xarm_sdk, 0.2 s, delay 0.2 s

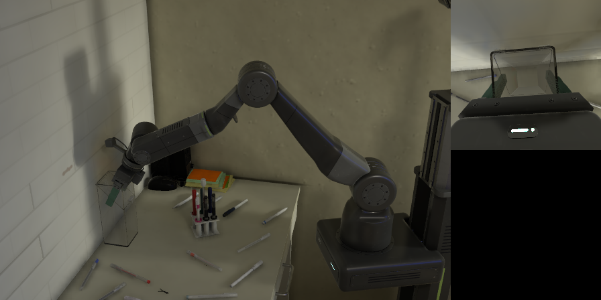R 775 -206 160, 44 -18 -88, -37 -93 0, 88. Base. Camera 630 1256 977, -12 -90 -43, -99 13 -1
arm.set_servo_cartesian([775.3, -205.9, 160.2, 179.9, -28.5, -21.6])
arm.set_gripper_position(679)
base.move(0.0, 0.0, 0.0)

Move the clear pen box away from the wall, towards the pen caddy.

arm.set_servo_cartesian([744.1, -178.7, 203.1, 180.0, -28.5, -32.2])
arm.set_gripper_position(633)
base.move(0.1, 0.2, 0.0)
